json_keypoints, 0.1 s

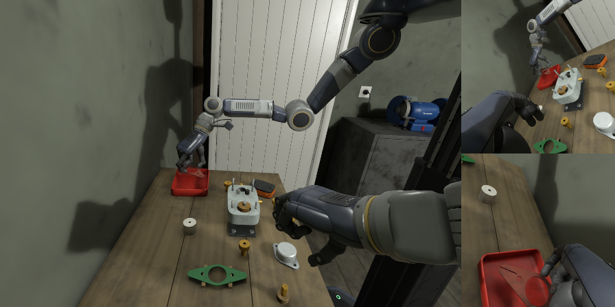R 620 -185 57, 0 1 -100, 70 72 0, 28, tips 16 18 107, 16 76 108, 6 45 65, -10 42 57, -22 41 52. L 398 246 171, 16 -27 -95, -47 82 -31, 55, tips 15 -12 124, 24 -82 125, 6 -82 126, -10 -40 66, -21 -39 60. Base. Camera 534 518 430, -6 -92 -39, -100 4 6
{"right": {"points": [620.8, -185.8, 176.5, 603.8, -202.2, 56.5, 637.0, -168.1, 56.5], "thumb": [16.3, 17.9, 106.8], "index": [16.2, 76.1, 108.4], "middle": [6.1, 44.7, 64.6], "ring": [-10.3, 41.8, 57.3], "little": [-21.5, 41.2, 52.1]}, "left": {"points": [378.7, 278.6, 285.3, 379.9, 276.9, 159.6, 415.3, 215.2, 183.0], "thumb": [14.7, -11.8, 124.2], "index": [24.0, -81.5, 125.2], "middle": [6.4, -81.8, 125.6], "ring": [-9.6, -40.1, 65.9], "little": [-21.0, -38.8, 59.7]}, "base": [0.0, 0.0, 0.000]}

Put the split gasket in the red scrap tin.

{"right": {"points": [620.0, -184.8, 159.2, 609.1, -196.0, 39.1, 631.6, -172.7, 39.3], "thumb": [16.3, 21.2, 105.8], "index": [17.1, 70.0, 106.7], "middle": [6.1, 44.3, 64.6], "ring": [-10.5, 42.0, 57.1], "little": [-21.1, 41.0, 52.2]}, "left": {"points": [378.8, 278.9, 285.2, 379.8, 277.2, 159.4, 415.4, 215.3, 183.1], "index": [24.0, -81.7, 125.2], "middle": [6.4, -82.0, 125.6], "ring": [-9.7, -40.9, 65.8], "little": [-20.7, -38.8, 59.8]}, "base": [0.0, -0.2, 0.000]}
